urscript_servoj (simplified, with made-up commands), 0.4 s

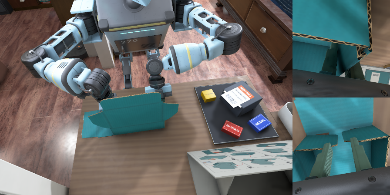R joints 129 35 -87 96 95 -96 -33, 544 -165 74, -5 0 -100, -100 -7 5, 32. L joints 133 21 -103 113 -124 82 -85, 557 52 40, 59 3 -81, 1 100 5, 13. Torso joints 254. Base. Camera 965 -24 708, -60 2 -80, 13 99 -7
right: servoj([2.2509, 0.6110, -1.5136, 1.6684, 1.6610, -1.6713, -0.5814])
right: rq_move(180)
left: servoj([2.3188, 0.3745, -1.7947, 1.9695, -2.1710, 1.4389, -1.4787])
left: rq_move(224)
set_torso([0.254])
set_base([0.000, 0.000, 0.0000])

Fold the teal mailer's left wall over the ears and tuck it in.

right: servoj([2.2385, 0.6114, -1.5219, 1.6659, 1.6527, -1.6607, -0.5842])
right: rq_move(177)
left: servoj([2.3217, 0.3624, -1.8007, 1.9572, -2.1654, 1.4548, -1.4844])
left: rq_move(252)
set_base([0.000, 0.000, 0.0001])
